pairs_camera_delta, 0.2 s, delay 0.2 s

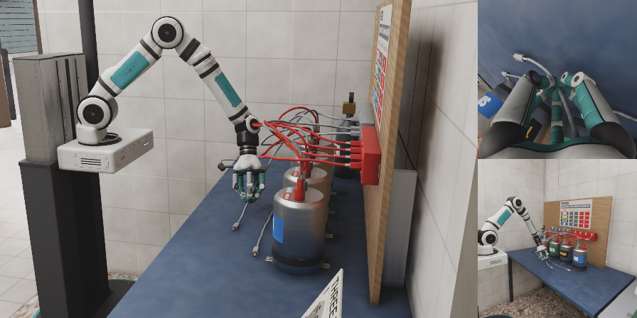R 36 135 1537, 2 98 -21, 95 4 32, 6, tips 0 -11 144, 9 -4 144, 8 8 144, -7 7 144, -10 -4 143. Base. Camera 635, 0 -96 -29

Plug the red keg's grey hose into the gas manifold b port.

position x=-68 y=-55 z=+16 rotation rx=+1.4 ry=-4.3 rz=+9.2 grip=-6 thumb thumb_x=+0 thumb_y=+4 thumb_z=-2 index index_x=-8 index_y=+3 index_z=-5 middle middle_x=-7 middle_y=-7 middle_z=-6 ring ring_x=+7 ring_y=-7 ring_z=-6 little little_x=+6 little_y=+3 little_z=-4 | base forward=+0 left=+0 turn_left=+0.0
